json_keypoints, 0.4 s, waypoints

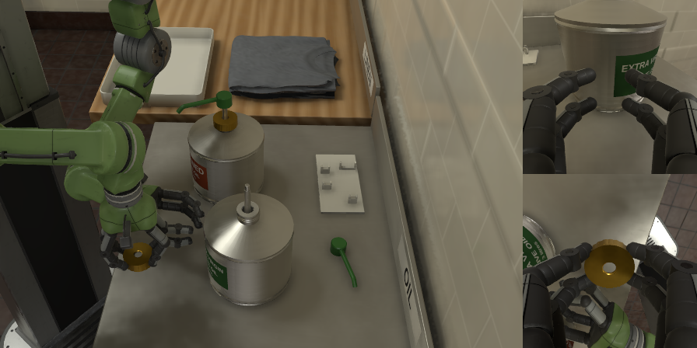R 361 -16 140, 1 -1 -100, -64 -77 1, 34, tips 19 -25 145, 18 25 145, -18 25 145, -18 -26 145. L 349 126 85, 94 29 -17, 30 -95 0, 30, tips 19 23 147, 18 -23 147, -18 -23 146, -18 23 146. Base. Camera 939 -363 938, -47 56 -68, 77 64 0
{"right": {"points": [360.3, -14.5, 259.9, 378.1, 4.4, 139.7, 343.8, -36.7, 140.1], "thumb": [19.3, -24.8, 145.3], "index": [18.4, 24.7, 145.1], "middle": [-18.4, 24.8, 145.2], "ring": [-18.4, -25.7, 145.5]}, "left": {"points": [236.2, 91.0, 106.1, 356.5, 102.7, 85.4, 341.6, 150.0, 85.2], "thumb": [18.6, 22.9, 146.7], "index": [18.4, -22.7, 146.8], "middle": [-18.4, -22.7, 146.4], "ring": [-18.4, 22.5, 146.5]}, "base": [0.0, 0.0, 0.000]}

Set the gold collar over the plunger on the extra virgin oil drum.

{"right": {"points": [366.1, 31.3, 331.8, 370.6, 48.0, 211.4, 362.2, 9.9, 212.2], "thumb": [18.5, -1.2, 135.5], "index": [18.4, -11.1, 127.6], "middle": [-18.4, -11.6, 128.0], "ring": [-18.4, 11.2, 127.9]}, "left": {"points": [236.4, 91.0, 106.1, 356.6, 102.6, 85.3, 341.8, 149.9, 85.1], "thumb": [18.6, 22.4, 146.8], "index": [18.4, -22.5, 146.9], "middle": [-18.4, -22.4, 146.5], "ring": [-18.4, 22.8, 146.2]}, "base": [0.1, -0.1, 0.000]}
